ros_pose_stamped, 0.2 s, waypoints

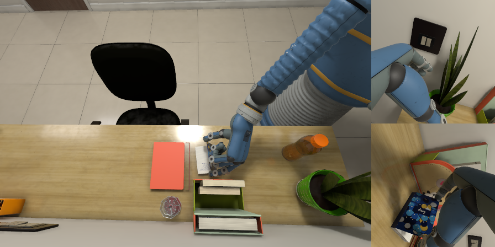R 903 -210 90, 56 -43 -70, 62 78 1, 82, tips 27 3 198, 27 150 199, 11 71 112, -18 65 100. L 533 135 350, 71 -21 -67, -36 -93 -8, 154, tips 26 17 196, 37 -167 199, 7 -168 200, -22 -169 194. Camera 1067 -156 807, -24 -30 -92, -72 69 -3
right_pose: {position: {x: 0.9029, y: -0.2100, z: 0.0901}, orientation: {x: 0.306, y: 0.871, z: -0.121, w: 0.365}}
right_gripper: {position: 0.0819}
right_thumb: {thumb_x: 0.0267, thumb_y: 0.0026, thumb_z: 0.1983}
right_index: {index_x: 0.0266, index_y: 0.1502, index_z: 0.1994}
right_middle: {middle_x: 0.0111, middle_y: 0.0705, middle_z: 0.1121}
right_ring: {ring_x: -0.0185, ring_y: 0.0653, ring_z: 0.1000}
left_pose: {position: {x: 0.5333, y: 0.1347, z: 0.3504}, orientation: {x: 0.895, y: -0.183, z: 0.405, w: 0.036}}
left_gripper: {position: 0.1536}
left_thumb: {thumb_x: 0.0264, thumb_y: 0.0173, thumb_z: 0.1964}
left_index: {index_x: 0.0371, index_y: -0.1670, index_z: 0.1985}
left_middle: {middle_x: 0.0070, middle_y: -0.1676, middle_z: 0.1996}
left_ring: {ring_x: -0.0221, ring_y: -0.1686, ring_z: 0.1936}

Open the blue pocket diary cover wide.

right_pose: {position: {x: 0.8734, y: -0.1860, z: 0.1004}, orientation: {x: 0.306, y: 0.872, z: -0.119, w: 0.364}}
right_gripper: {position: 0.0780}
right_thumb: {thumb_x: 0.0257, thumb_y: 0.0046, thumb_z: 0.1983}
right_index: {index_x: 0.0266, index_y: 0.1478, index_z: 0.1997}
right_middle: {middle_x: 0.0111, middle_y: 0.0695, middle_z: 0.1131}
right_ring: {ring_x: -0.0185, ring_y: 0.0653, ring_z: 0.1001}
left_pose: {position: {x: 0.5332, y: 0.1350, z: 0.3504}, orientation: {x: 0.895, y: -0.183, z: 0.406, w: 0.036}}
